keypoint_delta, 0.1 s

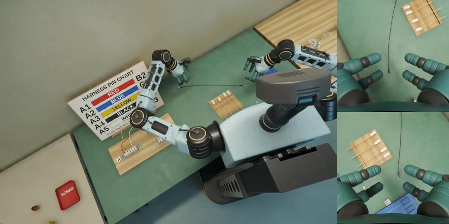R 308 912 576, -53 85 0, 2 1 100, 37, tips 19 -27 111, 19 26 111, -19 26 111, -19 -26 111. L -2 912 595, 53 85 3, 6 0 -100, 37, tips 19 27 111, 19 -26 111, -19 -26 111, -19 26 111. Base. Camera 1056, -11 92 39, 99 12 0

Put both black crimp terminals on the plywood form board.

R488551520500500494499500503t500500500i500500500m500500500r500500500 L488551516500501498498501507t500500500i500500500m500500500r500501500
